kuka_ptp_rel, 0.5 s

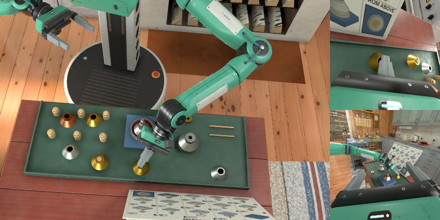R joints 78 45 -75 144 26 -32 -132, 408 39 317, 35 93 -7, 91 -32 25, 110. L joints 53 64 -63 108 -122 43 53, 661 310 50, 65 -32 -69, -5 -92 38, 0. Torso joints 564. Base. Camera 1094 404 1233, -48 -5 -88, -22 97 7

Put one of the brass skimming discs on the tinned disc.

L: PTP_REL {A1 1.74, A2 0.67, A3 -0.96, A4 -2.50, A5 12.69, A6 -2.15, A7 -15.83}
L: GRIP(15.0)
